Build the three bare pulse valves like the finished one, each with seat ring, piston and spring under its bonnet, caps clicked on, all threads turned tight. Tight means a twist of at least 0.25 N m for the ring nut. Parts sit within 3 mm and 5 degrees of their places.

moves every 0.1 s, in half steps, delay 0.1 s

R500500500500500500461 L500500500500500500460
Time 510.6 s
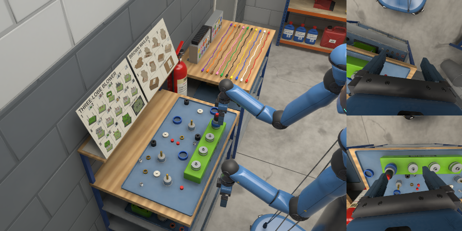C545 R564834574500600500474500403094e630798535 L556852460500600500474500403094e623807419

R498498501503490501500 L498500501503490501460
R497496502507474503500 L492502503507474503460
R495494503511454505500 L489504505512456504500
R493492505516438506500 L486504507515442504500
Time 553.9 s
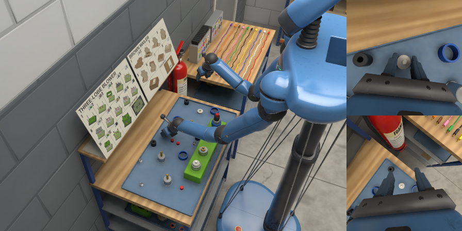C545 R541836665483591539592500540055e613812600 L482881591464582545578500563037e561806513

L551448455500502500500
L564452446500502500500
L570462439500504500500
L573470437500504500500
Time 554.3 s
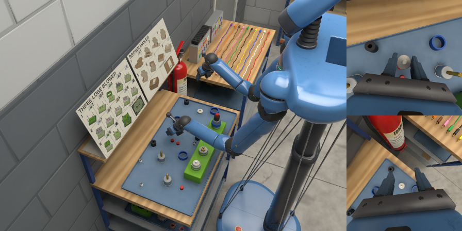C545 R542836665483591539592500540055e613812600 L496869579465582546579500561037e577815499

L575474436500504500500
L575476436500506500500
L575476436
L575476436499504498500
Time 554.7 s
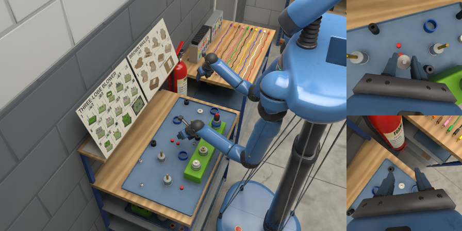C545 R542836665483591539592500540055e613812600 L513863564466581547581500559037e593818485

L576476438499506498500
L576478438500506500500
L568482443
L556488451500504500500
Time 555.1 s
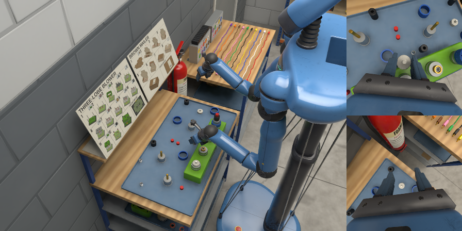C545 R542836665483591539592500540055e613812600 L527858552467582548583500556037e609815471

L541498464
L526508477
L512512489
L503510498
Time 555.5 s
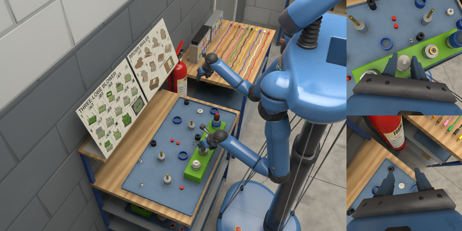C545 R542836665483591539592500540055e613812600 L536858545468582548584500555037e616813466

hold
L500502500
hold
hold
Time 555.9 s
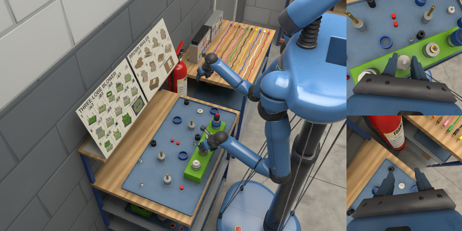C545 R542836665483591539592500540055e613812600 L536859545468582548584500555037e616813466

L500506500
L500514500
L500514500
L500512500
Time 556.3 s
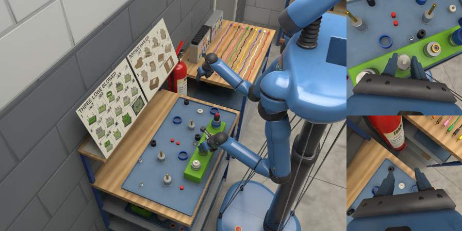C545 R542836665483591539592500540055e613812600 L536862545468582548584500555037e616813466

L502512499
L502510499
hold
L500502500
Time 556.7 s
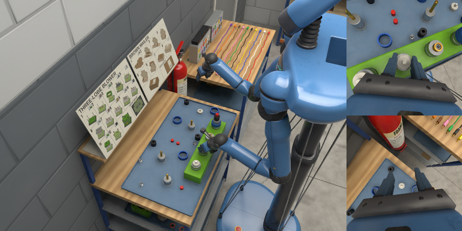C545 R542836665483591539592500540055e613812600 L536864545468582548584500555037e616813466

hold
hold
L500500500500500500514
hold
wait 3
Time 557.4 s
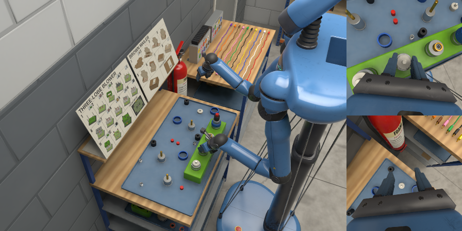C545 R542836665483591539592500540055e613812600 L536864545468582548584500555051e616813466

hold
R501502497 L500496500
R499514488500498500500 L498480501
R498528480497494499500 L491466501500498500500
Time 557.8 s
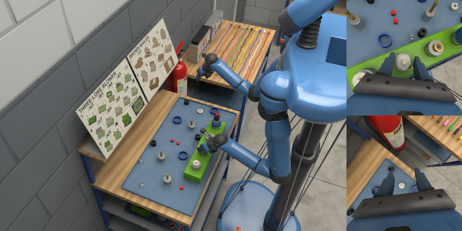C545 R542837664483591539591500541055e613812599 L536862545468582548584500555051e616813466

R494544467496490498500 L467460498503492501500
R493556459496486498500 L439462496503484501500
R492568450494484499500 L414478496502480503500
R491576445493482497500 L397494496505476507500
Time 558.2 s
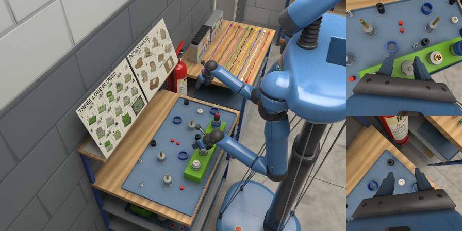C545 R540852653481593533586500551055e618814595 L520855544461580545576500565051e611815473

R492582447493480497500 L390506496505476507500
R493582449496482498500 L390512496505478507500
R496576459496486498500 L392516495505478507500
R497566471497488499500 L393516494505480507500
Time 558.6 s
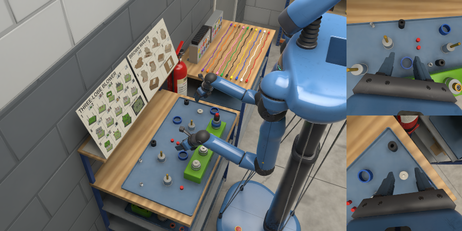C545 R539868644479594527580500560055e622816591 L499857543451577541565501576051e598817482

R497552482 L392516495505482507500
R499536491500498500500 L393516496505484507500
R501522497 L395516495505484507500
R500512500 L395518495503486505500
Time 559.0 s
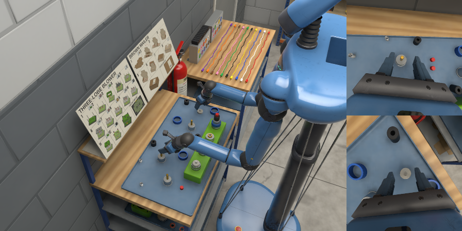C545 R539877641479594526578500563055e623816590 L471862542442573537554500584051e582817489

L395522495502486503500
L400528496502488503500
L417534497502490503500
R500500500 L436540498501492502500
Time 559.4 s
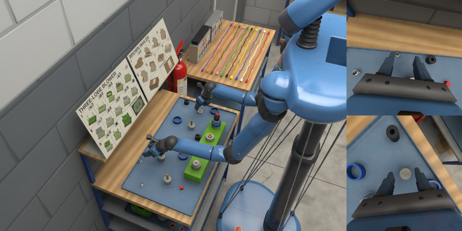C545 R539877641479594526578500563055e623816590 L452867541438571533547500588051e563812495

L460540499
L483534500
L496524501
L500514500
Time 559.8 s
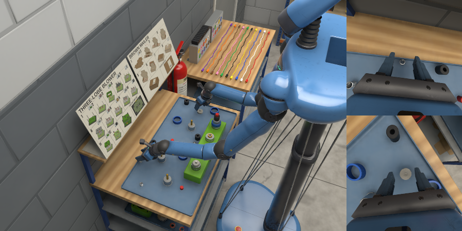C545 R539877641479594526578500563055e623816590 L447875540437571532546500589051e555808497

hold
hold
hold
hold
R500518500
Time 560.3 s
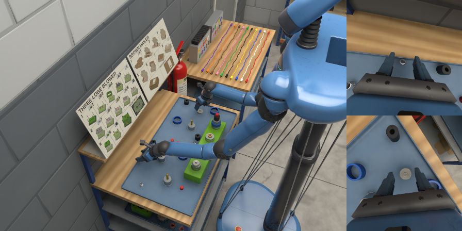C545 R539877641479594526578500563055e623816590 L446876540437571532546500589051e555808497

R500536500
R500540500
R500534500
R500524500
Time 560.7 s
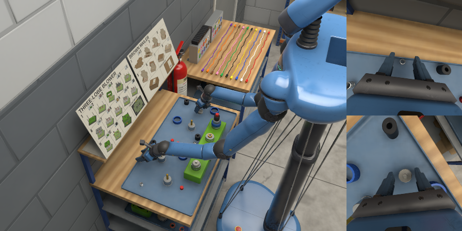C545 R538885641479594526578500563055e621815591 L447876541437571532546500589051e555808497

R500512500
R502504499
hold
hold
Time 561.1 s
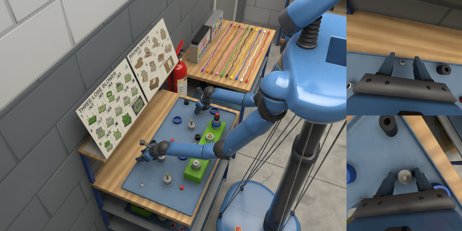C545 R539887641479594526578500563055e621815591 L447876540437571532546500589051e555808497

L500500500
R500500500500500500476
hold
hold
hold
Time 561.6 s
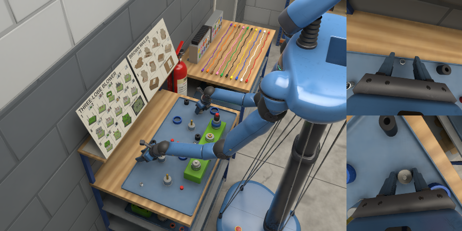C545 R539887641479594526578500563037e621815591 L446876541437571532546500589051e555808497

hold
hold
R500496500500500500493
R498482497500498500504
R498466490500496500500
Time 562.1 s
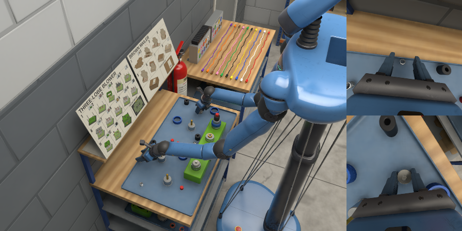C545 R538885641478594526577500563037e621815591 L446876541437571532546500589051e555808497

R489454471500492500500
R480448450500488500500
R473448429500484500500
R469448417500480500500
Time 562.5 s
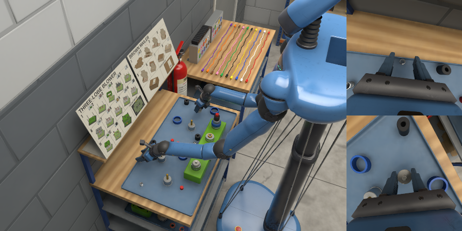C545 R534875631476594525571500570037e623816588 L447876541437571532546500589051e555808497

R476452409500478500500
R487456404499478498500
R501462400497478499500
R515468399498478501500
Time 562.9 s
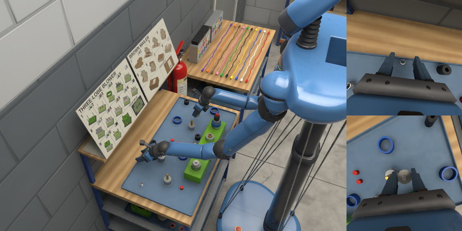C545 R532864607472594520557500582037e626817584 L446876541437571532546500589051e555808497

R527474399500476500500
R535478400500476500500
R539482402497476499500
R542486405497476499500
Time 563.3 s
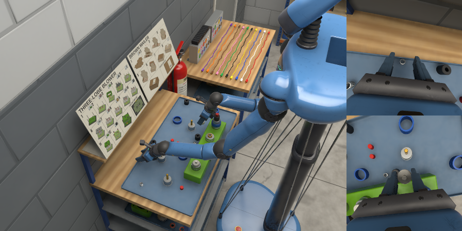C545 R539859587469594515543500590037e636818582 L447876540437571532546500589051e555808497

R538488415500476500500
R532492427500478500500
R524502447499484498500
R517512464499490498500
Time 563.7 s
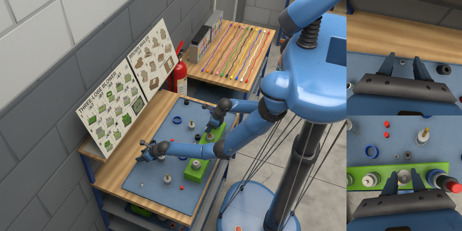C545 R547858570467594510527499596037e642818583 L447876540437571532546500589051e555808497

R509514482498494501500
R502510496
R500506500
hold
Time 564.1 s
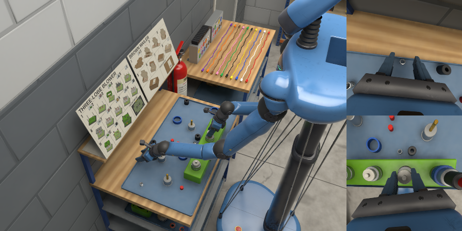C545 R547860569467594509526500597037e643817583 L447876541437571532546500589051e555808497

hold
hold
R500506500
R500514500
R500516500
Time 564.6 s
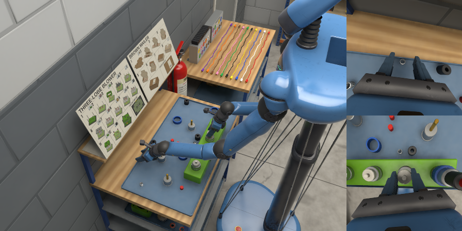C545 R547861569467594509526500597037e644817583 L447876540437571532546500589051e555808497

R500512500
R500510500
R500510500
R500506500
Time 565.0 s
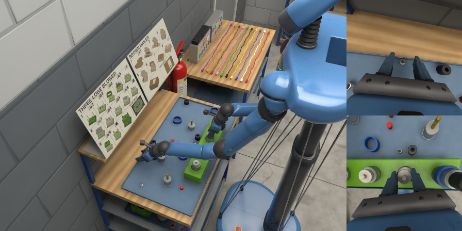C545 R547864569467594509526500597037e644817583 L447876541437571532546500589051e555808497

hold
hold
R500500500502500499514
hold
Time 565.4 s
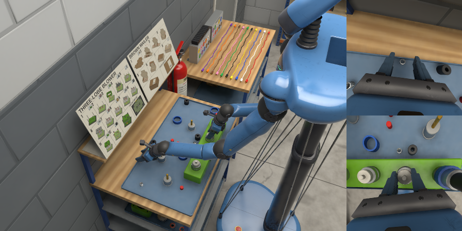C545 R547865569467594509526499597037e644817583 L447876541437571532546500589051e555808497

hold
hold
hold
hold
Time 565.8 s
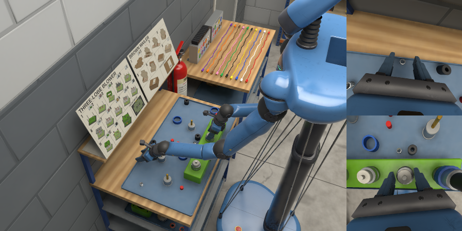C545 R547865569467594509526499597051e643817583 L447876540437571532546500589051e555808497

R500492500
R497478499
R482472503498504497500
R462476505495508493500
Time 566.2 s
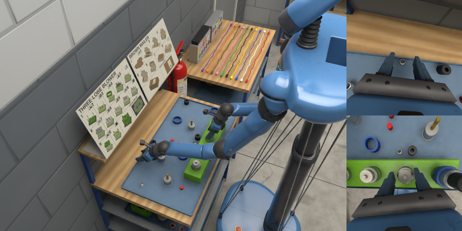C545 R546861569468594509527500596051e641818583 L447876541437571532546500589051e555808497

R447488508495514489500
R440500508494520485500
R441518507495524482500
R449536507493526483500
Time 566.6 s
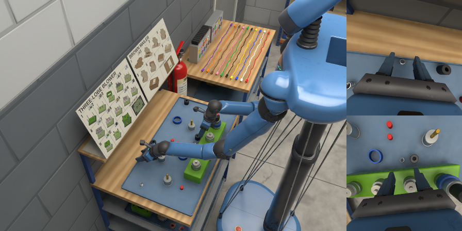C545 R533861570480598509540500592051e623816579 L446876540437571532546500589051e555808497

R462550505494524487500
R478558503497518492500
R491552501498512497500
R497540499497506499500
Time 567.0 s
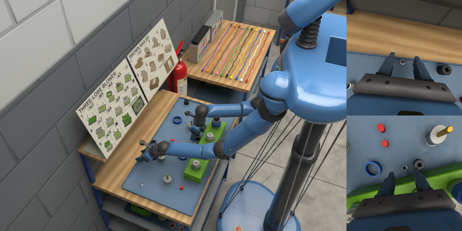C545 R527873571489599508553499585051e613814578 L446876541437571532546500589051e555808497

R500528500500502500500
R500516500
R500506500
R500502500
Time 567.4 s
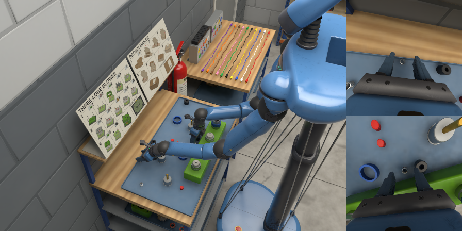C545 R527878571489599508554499584051e612813578 L446876540437571532546500589051e555808497

R500500500
hold
hold
hold
R500500500500500500477
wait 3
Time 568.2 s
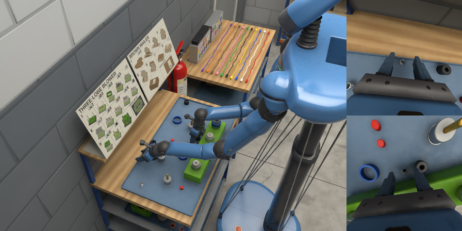C545 R527878571489599508554499584051e612813578 L446876540437571532546500589051e555808497

hold
hold
R500502500
R500518500
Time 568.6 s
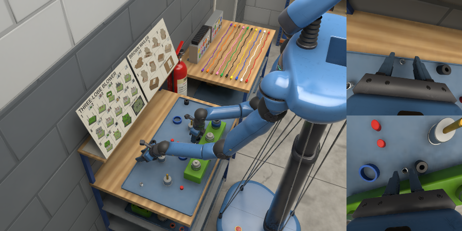C545 R527878571489599508554499584028e612813578 L447876540437571532546500589051e555808497

R502534499
R502536499
R500532500498500501500
R500522500
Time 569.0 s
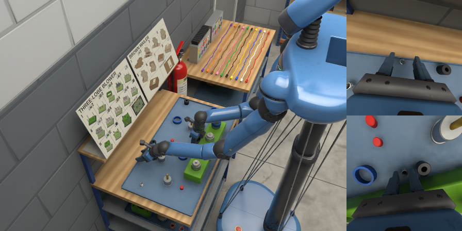C545 R527885571489599508554500584028e611813578 L446876540437571532546500589051e555808497

R501512502
R500506500
hold
hold
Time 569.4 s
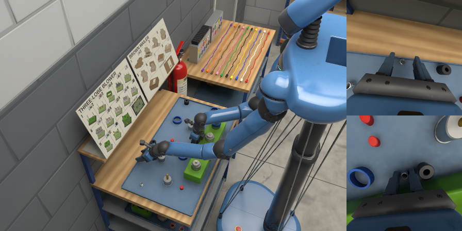C545 R527888571488599507554500584028e611813578 L446876540437571532546500589051e555808497

hold
hold
hold
R502498499
hold
hold
hold
R500500500500500500483
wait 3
